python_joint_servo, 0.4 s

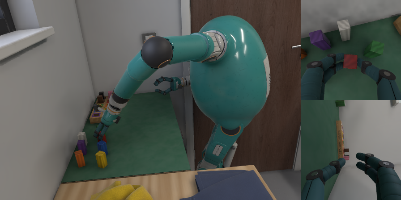R joints -12 11 -23 122 73 -20 -69, 367 -29 888, 75 66 2, -2 -1 100, 23, tips 0 -20 146, 12 19 147, -12 20 147. L joints 72 100 -100 115 -137 28 -18, 438 470 856, 55 5 -83, 10 -99 1, 23, tips 0 19 145, 12 -21 146, -12 -21 146. Torso joints 482. Base. Camera -184 1209 1415, 40 -82 -41, -91 -40 -10
right.servo_j([-0.217, 0.200, -0.399, 2.121, 1.282, -0.355, -1.206])
right.gripper.move(0.023)
right.move_thumb(0.000, -0.020, 0.146)
right.move_index(0.012, 0.019, 0.147)
right.move_middle(-0.012, 0.020, 0.147)
left.servo_j([1.260, 1.748, -1.754, 2.014, -2.394, 0.490, -0.310])
left.gripper.move(0.023)
left.move_thumb(0.000, 0.019, 0.145)
left.move_index(0.012, -0.021, 0.146)
left.move_middle(-0.012, -0.021, 0.146)
torso.move(0.482)
base.move(0.000, 0.000, 0.000)

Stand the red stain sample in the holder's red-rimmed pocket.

right.move_thumb(0.000, -0.021, 0.146)
right.move_index(0.012, 0.020, 0.147)
left.servo_j([1.274, 1.762, -1.752, 2.024, -2.364, 0.497, -0.337])
left.gripper.move(0.008)
left.move_thumb(0.000, 0.007, 0.141)
left.move_index(0.012, -0.010, 0.143)
left.move_middle(-0.012, -0.011, 0.143)
